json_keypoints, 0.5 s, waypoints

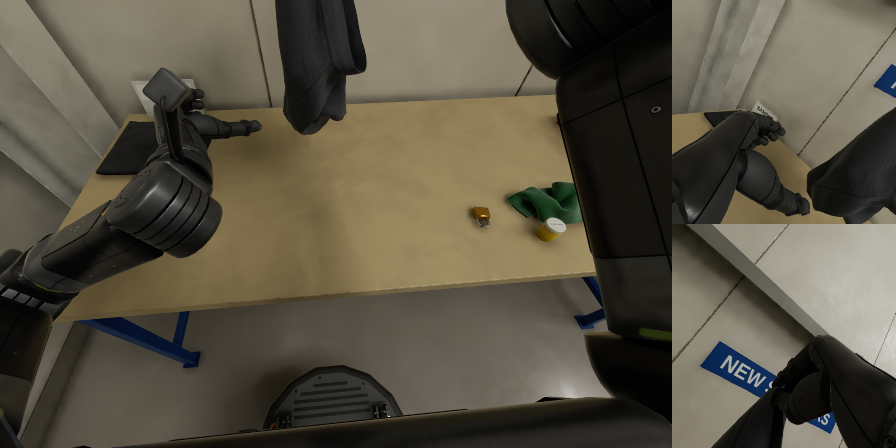R 683 -19 690, 86 -9 -51, 50 -7 86, 0, tips 15 34 123, 20 46 124, 3 43 123, -13 47 121, -28 49 109. L 476 130 349, 83 -46 -33, -53 -84 -16, 89, tips 15 5 124, 21 -99 125, 4 -99 125, -13 -99 122, -27 -96 106. Base. Head -5 52. Camera 83 -5 586, 59 -5 -81, -9 -100 0
{"right": {"points": [580.3, -8.4, 751.0, 678.1, -18.6, 681.5, 688.1, -20.0, 698.7], "thumb": [15.4, 34.0, 122.5], "index": [20.5, 45.8, 124.0], "middle": [3.4, 43.2, 123.5], "ring": [-12.8, 46.6, 121.3], "little": [-28.0, 48.6, 109.2]}, "left": {"points": [377.2, 185.4, 388.8, 447.6, 84.8, 340.8, 505.0, 176.0, 358.0], "thumb": [15.0, 5.2, 124.4], "index": [21.3, -98.9, 125.3], "middle": [4.2, -98.7, 124.9], "ring": [-12.6, -99.4, 121.9], "little": [-26.7, -96.2, 106.3]}, "base": [0.0, 0.0, 0.000], "head": [-0.086, 0.909]}

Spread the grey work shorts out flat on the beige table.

{"right": {"points": [579.9, -8.8, 748.3, 675.5, -26.5, 677.2, 685.5, -29.6, 694.2], "thumb": [18.9, 61.9, 110.6], "index": [18.8, 28.4, 114.6], "middle": [5.2, 38.1, 119.6], "ring": [-12.8, 47.5, 121.2], "little": [-27.9, 49.3, 109.2]}, "left": {"points": [374.7, 151.7, 378.6, 449.6, 51.9, 336.0, 503.8, 145.3, 352.5], "thumb": [15.1, 5.4, 124.4], "index": [21.2, -99.0, 125.3], "middle": [4.2, -99.1, 124.9], "ring": [-12.6, -99.7, 121.9], "little": [-27.4, -99.6, 104.5]}, "base": [-0.1, -0.2, 0.000], "head": [-0.084, 0.907]}
